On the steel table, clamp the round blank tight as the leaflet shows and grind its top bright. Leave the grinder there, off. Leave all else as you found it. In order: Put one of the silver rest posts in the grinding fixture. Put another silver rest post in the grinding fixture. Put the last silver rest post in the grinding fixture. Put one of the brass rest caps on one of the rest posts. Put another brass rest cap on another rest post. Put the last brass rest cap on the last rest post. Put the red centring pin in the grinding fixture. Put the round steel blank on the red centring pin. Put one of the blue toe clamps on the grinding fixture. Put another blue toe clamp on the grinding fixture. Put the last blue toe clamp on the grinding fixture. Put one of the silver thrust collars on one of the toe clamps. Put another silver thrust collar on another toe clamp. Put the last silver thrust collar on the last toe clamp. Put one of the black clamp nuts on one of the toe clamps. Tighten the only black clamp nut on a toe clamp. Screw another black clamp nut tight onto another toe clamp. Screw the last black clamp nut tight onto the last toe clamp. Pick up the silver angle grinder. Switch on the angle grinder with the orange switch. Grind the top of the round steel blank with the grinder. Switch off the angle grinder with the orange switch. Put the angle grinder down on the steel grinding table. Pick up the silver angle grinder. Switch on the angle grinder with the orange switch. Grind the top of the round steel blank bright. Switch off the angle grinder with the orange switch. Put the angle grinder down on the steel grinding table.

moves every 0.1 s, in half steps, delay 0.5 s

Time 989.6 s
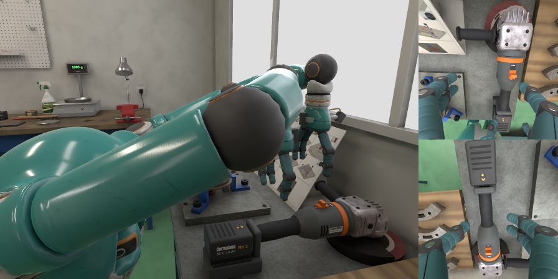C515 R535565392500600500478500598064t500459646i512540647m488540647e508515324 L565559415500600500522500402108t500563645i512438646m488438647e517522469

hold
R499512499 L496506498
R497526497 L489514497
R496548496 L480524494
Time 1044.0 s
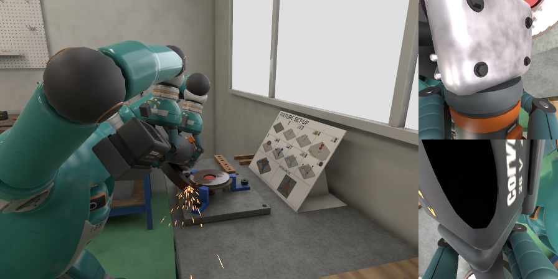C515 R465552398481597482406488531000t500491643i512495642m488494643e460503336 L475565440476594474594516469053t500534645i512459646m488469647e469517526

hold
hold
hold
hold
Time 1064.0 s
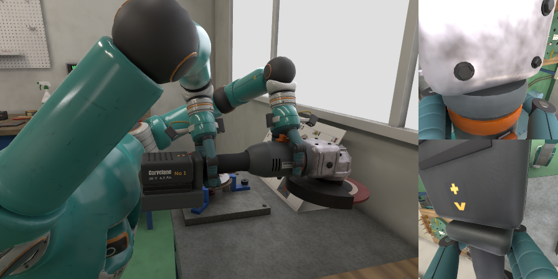C515 R498557380514591460483542589000t500491643i512495642m488496644e484491330 L543555390505591460517459410048t500533644i512466646m488469647e510524478

hold
hold
hold
hold
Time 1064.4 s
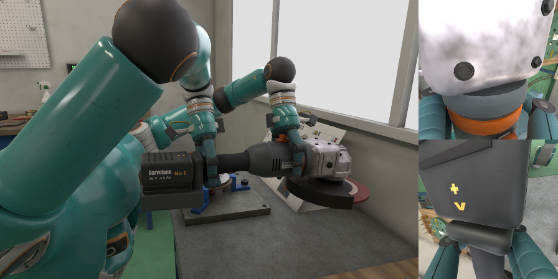C515 R498557380514591460483542589000t500491643i512495642m488496644e484491330 L543555390505591460517459410048t500533644i512466646m488469647e510524478

R510496502 L500490497
R524508502i500489493 L513502496
R542528501 L533522497
R558542500500502497500 L548534496500500500500
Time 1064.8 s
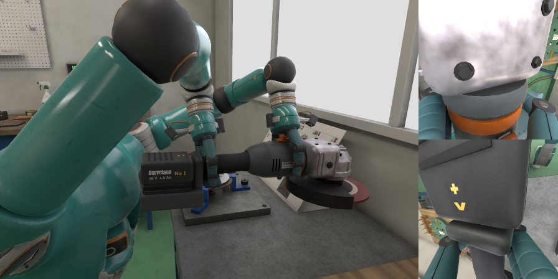C515 R498557380514591460483542589000t500491643i512495642m488496644e484491330 L543555390505591460517459410048t500533644i512466646m488469647e510524478

R568550499 L558542497499500499500
R569550500500500497500 L558544497
R565550505500500497500 L555542500
R559548507 L549540503
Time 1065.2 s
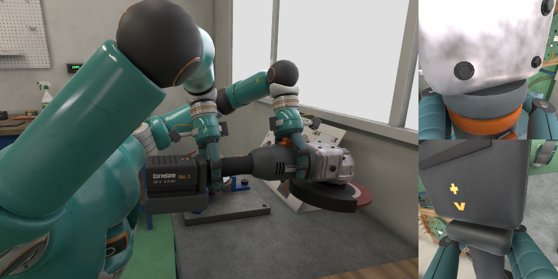C515 R501560380514591460483542589000t500491643i512495642m488496644e485492330 L546558390505591460517460410048t500533644i512466646m488469647e511525477

R555544511 L545536507500500497500
R549540514 L538532511
R542534518 L532526514
R533526521 L524518516
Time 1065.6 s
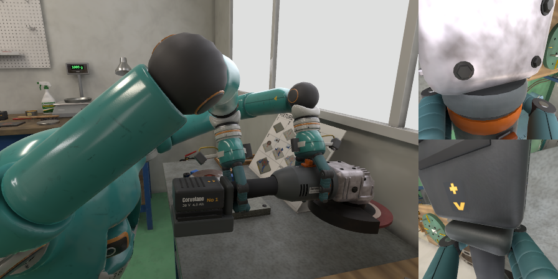C515 R515573380514590459483543589000t500491643i512495642m488497644e492500332 L560571390505591459517459411048t500533644i512466646m488469647e515533475

R521522522 L508514517e501506501
R507520521 L495512515e495504513
R498518516e504514516 L487510510e495504510
R494518508500502497500e503508511 L483510502e498502507
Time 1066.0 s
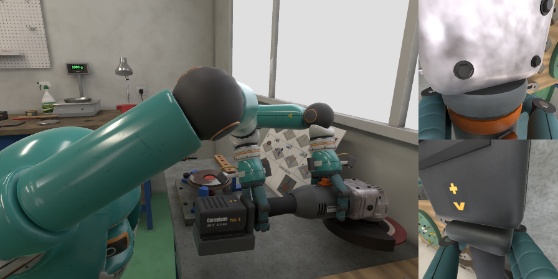C515 R526586383514590459483543589000t500491643i512495642m488497644e498509337 L571583393506591458517458411048t500533644i512466646m488469647e518540472

R496512501m500483490e503504503 L485502495e498498504
R494512500e504508499 L483504494
R500502500e500500497 L489496494
R501496501e500500497 L490490495
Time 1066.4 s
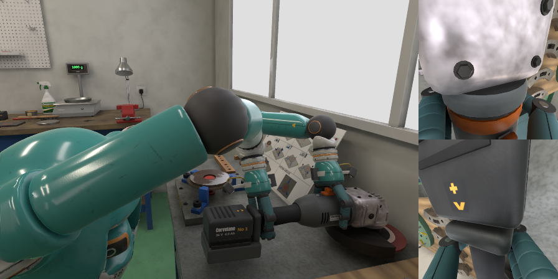C515 R529595387514590459483543589000t500491643i512495642m488497644e500517343 L574592397506591459517458411048t500533644i512465646m488469647e517545474

R501490501e499496499 L490488495
Rm500484491e497494497
Le502492496
hold
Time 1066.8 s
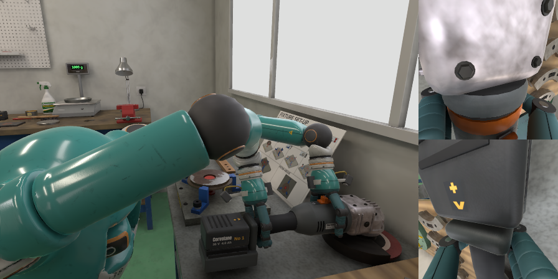C515 R528599387514590458483544588000t500491643i512495642m488496644e501519344 L573596397506591458517458411048t500533644i512466646m488469647e517546475

hold
hold
hold
hold
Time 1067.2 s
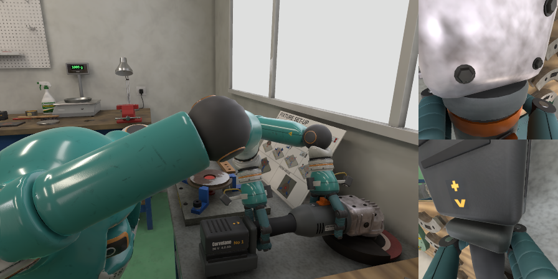C515 R528600387514590459483543588000t500491643i512495642m488496644e501519344 L573597397506591459516459410048t500533644i512466646m488469647e517546475

hold
L492496494t500487497i500505499m500520496
Lt500498500i500501500m500504500
Lt500501500i500499500m500499500
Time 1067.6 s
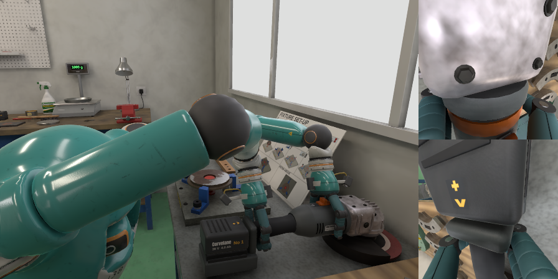C515 R528600387514590459483543588000t500491643i512495642m488496644e501519344 L573597397506591459516459410048t500533644i512466646m488469647e517546475

Rt500519489i500491495m500485491 Lt500502500i500497500m500498500
Lt500503500i500497500m500499500
Lt500506500i500495500m500495499
L496498498501500501500t500516501i500486501m500485499
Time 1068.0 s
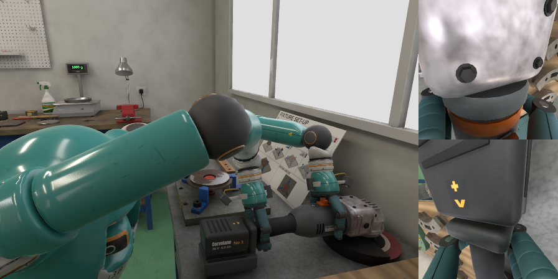C515 R527601387514590459483543589000t500491643i512495642m488497644e501519344 L573597397507591459516459410048t500533644i512466645m488469647e517546475

Lt500521501i500475500m500475498
Lt500519501i500475500m500471497
Lt500513500i500488500m500485499
Lt500507500i500498500m500497500
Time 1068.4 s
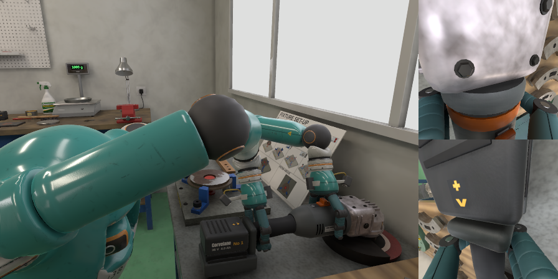C515 R527601387514590459483543588000t500492643i512496642m488497644e501519344 L572597396507591458516458411057t500536644i512461646m488463648e517546475

Li500503500
Lt500502500m500503501
hold
hold
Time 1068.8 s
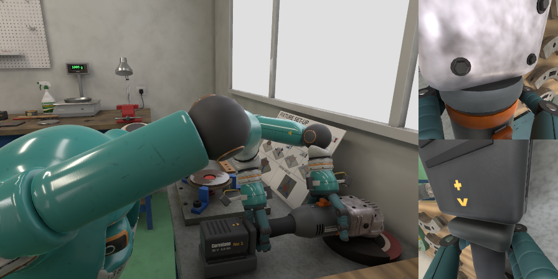C515 R527601387514590458483544588000t500492643i512496642m488498644e501519344 L572596396506591459516458411104t500558646i512436647m488436646e517546474

hold
hold
hold
L497498500
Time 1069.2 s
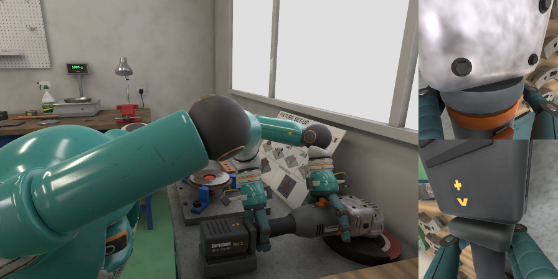C515 R527601387514590458483544588000t500492643i512496642m488498644e501519344 L572597396506591459516459410108t500563646i512438647m488437647e517546474

hold
hold
hold
L497482508
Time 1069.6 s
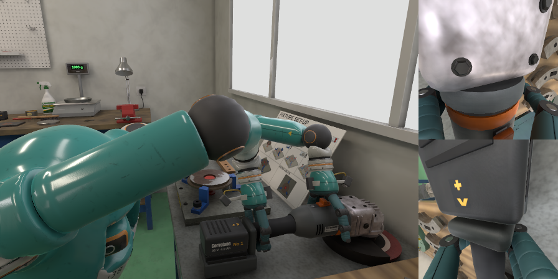C515 R527601387514590458483544588000t500492643i512496642m488498644e501519344 L572597396506591459516459410108t500563646i512438647m488438647e517546474

L495462518
L495442527
L495428532
L495424535503500500500
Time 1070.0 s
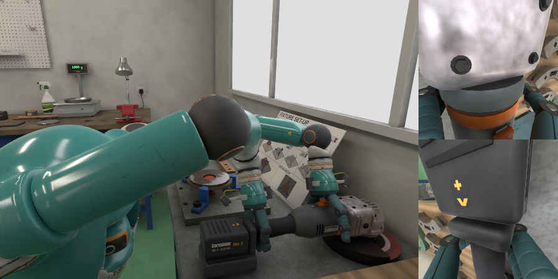C515 R527601387514590458483544588000t500492643i512496642m488498644e501519344 L572597396506591459516459410108t500563646i512438647m488438647e517546474

L495426538508500500500
L495434541530496505500
L495446544551494510500
L495456538556494510500
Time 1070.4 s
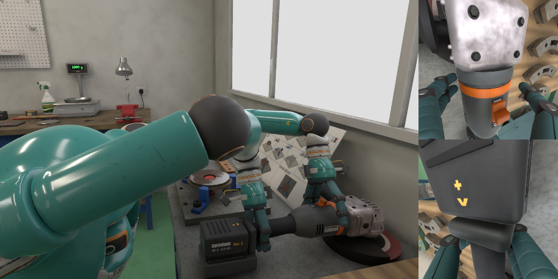C515 R527601387514590458483544588000t500492643i512496642m488498644e501519344 L571587401506591459516458411108t500563646i512438647m488438647e516543477

L498468530548494507500
L498484518528496504500
L498498507
L499502501
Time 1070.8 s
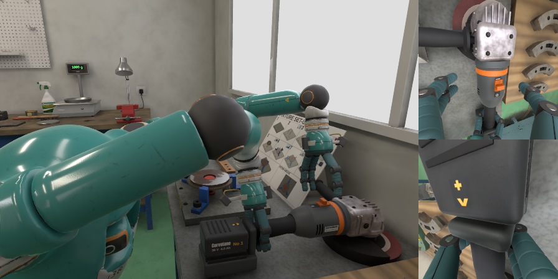C515 R527601387514590458483544588000t500492643i512496642m488498644e501519344 L570572410504596473519473406108t500563646i512438647m488438647e514535477

hold
hold
hold
hold
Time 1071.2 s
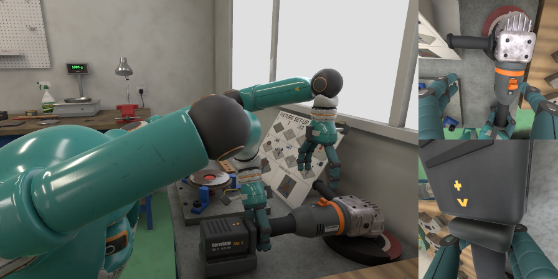C515 R528601387514590458483544588000t500492643i512496642m488498644e501519344 L570567416500600500523500403108t500563646i512438647m488438647e517527465

hold
hold
hold
hold
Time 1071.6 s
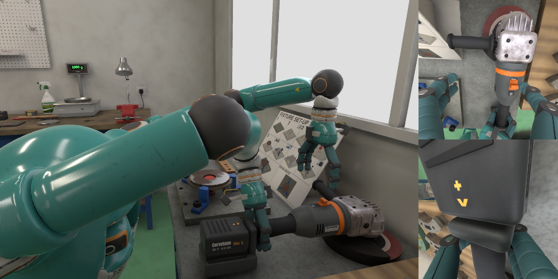C515 R528601387514590458483544588000t500492643i512496642m488498644e501519344 L570567416500600501523501403108t500563646i512438647m488438647e517527465

hold
hold
hold
hold
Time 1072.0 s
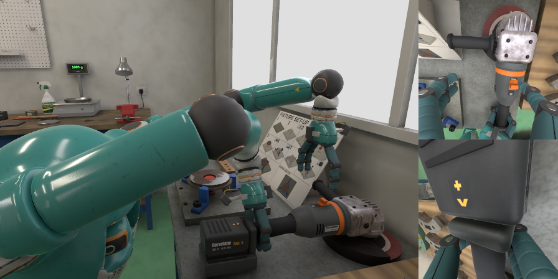C515 R528601387514590458483544588000t500492643i512496642m488498644e501519344 L570567416500600501523501403108t500563646i512438647m488438647e517527465

hold
hold
hold
hold
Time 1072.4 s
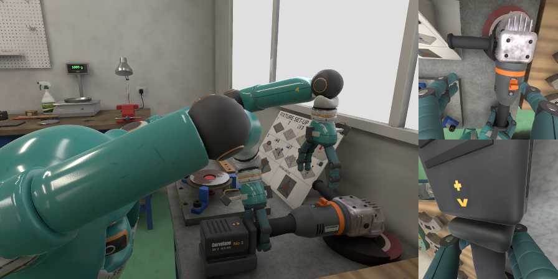C515 R528601387514590458483544588000t500492643i512496642m488498644e501519344 L570567416500600501523501403108t500563646i512438647m488438647e517527465

hold
hold
hold
hold
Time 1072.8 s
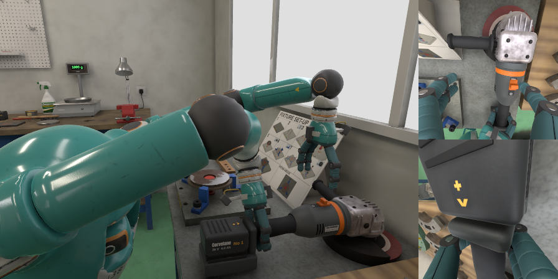C515 R528601387514590458483544588000t500492643i512496642m488498644e501519344 L570567416500600501523501403108t500563646i512438647m488438647e517527465

hold
hold
hold
hold
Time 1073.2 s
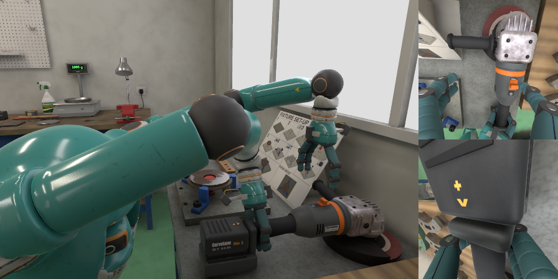C515 R528601387514590458483544588000t500492643i512496642m488498644e501519344 L570567416500600501523501403108t500563646i512438647m488438647e517527465

hold
hold
hold
hold
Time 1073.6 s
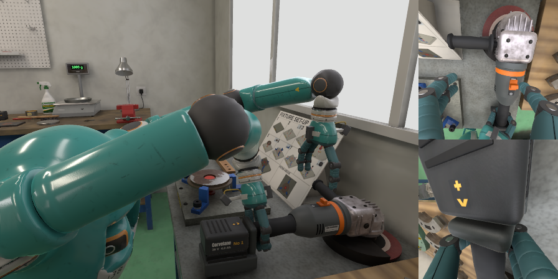C515 R528601387514590458483544588000t500492643i512496642m488498644e501519344 L570567416500600501523501403108t500563646i512438647m488438647e517527465

hold
hold
hold
hold
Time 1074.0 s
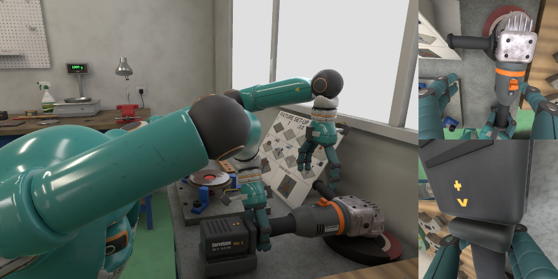C515 R528601387514590458483544588000t500492643i512496642m488498644e501519344 L570567416500600501523501403108t500563646i512438647m488438647e517527465

hold
hold
hold
hold
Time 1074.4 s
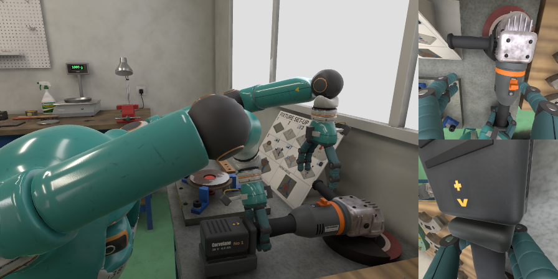C515 R528601387514590458483544588000t500492643i512496642m488498644e501519344 L570567416500600501523501403108t500563646i512438647m488438647e517527465

hold
hold
hold
hold
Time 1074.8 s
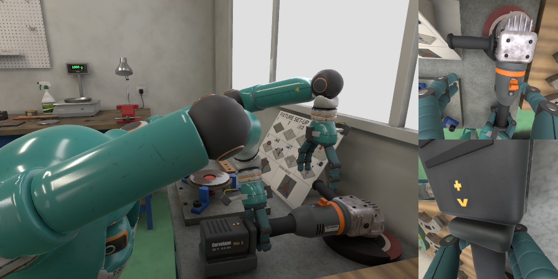C515 R528601387514590458483544588000t500492643i512496642m488498644e501519344 L570567416500600501523501403108t500563646i512438647m488438647e517527465

L497500500
L499508501
L499516501
L499524501
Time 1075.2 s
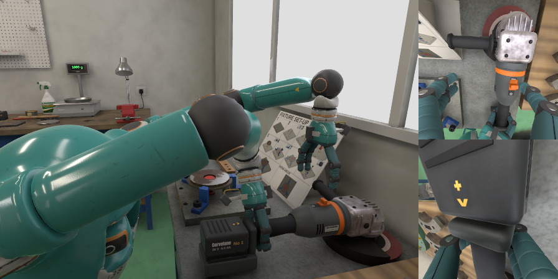C515 R528601387514590458483544588000t500492643i512496642m488498644e501519344 L570567416500600501523501403108t500563646i512438647m488438647e517527465

L496528501500502500500
L494522500
L492512500
L487504498
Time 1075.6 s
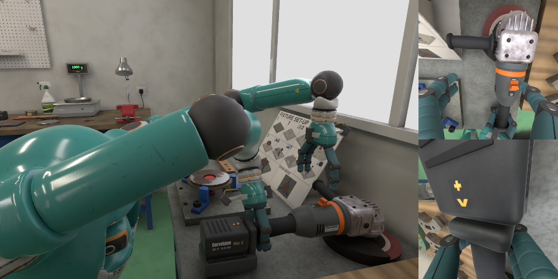C515 R528601387514590458483544588000t500492643i512496642m488498644e501519344 L570569416500600501523501403108t500563646i512438647m488438647e517527465

L482498495e496492507
L479498495e494488508
L476498495e495496510
L477500497e498500507
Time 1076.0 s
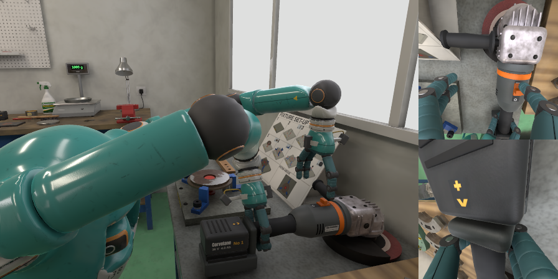C515 R528601387514590458483544588000t500492643i512496642m488498644e501519344 L569574416500600501522501403108t500563646i512438647m488438647e517530467

L480500497
L487492498
L492484497
L494468497
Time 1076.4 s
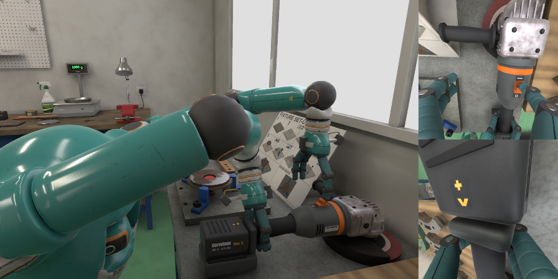C515 R528601387514590458483544588000t500492643i512496642m488498645e501519344 L566574415500600501523500403108t500563646i512438647m488438647e516528469

L500456500
R503482503 L504462502
L503474500
L501484499
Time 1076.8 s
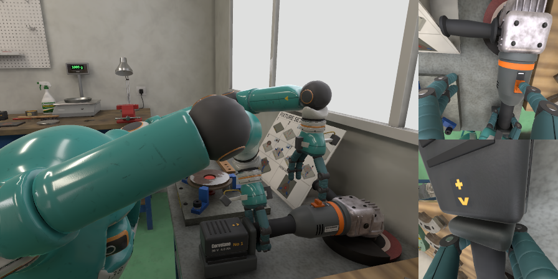C515 R528601387514590458483544588000t500492643i512497642m488498645e501519344 L563574415501600501524501403108t500564646i512438647m488438647e515528471

L500494500
hold
hold
hold
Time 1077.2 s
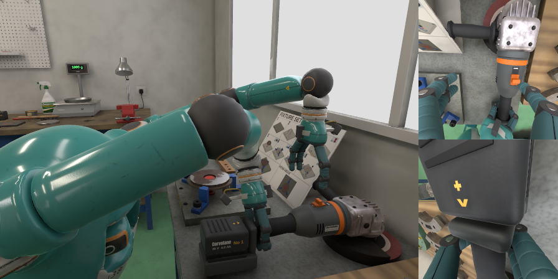C515 R528600387515590458483544588000t500492643i512497642m488498645e501519344 L563566415500600500523500403108t500563646i512438647m488438647e515525469

hold
hold
hold
hold
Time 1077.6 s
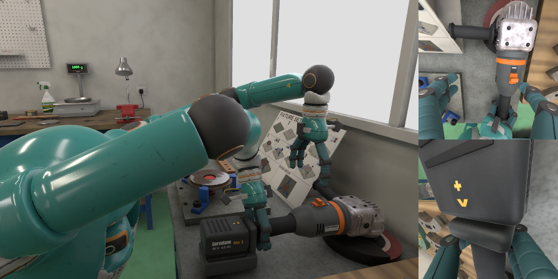C515 R528600387515590458483544588000t500492643i512497642m488498645e501519344 L564565415500600501522501403108t500563646i512438647m488438647e515525468

hold
hold
hold
hold
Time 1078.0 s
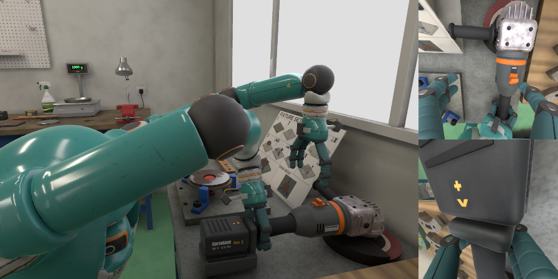C515 R528600387515590458483544588000t500492643i512497642m488498645e501519344 L564565415500600501522501403108t500563646i512438647m488438647e515525468

hold
hold
hold
hold
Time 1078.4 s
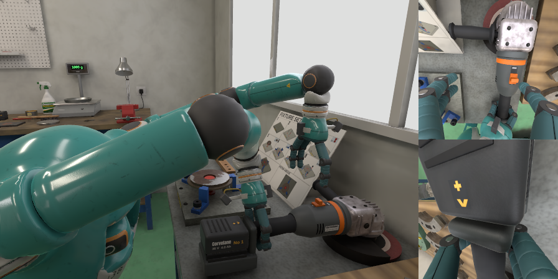C515 R528600387515590458483544588000t500492643i512497642m488498645e501519344 L564565415500600501522501403108t500563646i512438647m488438647e515525468

hold
hold
hold
hold
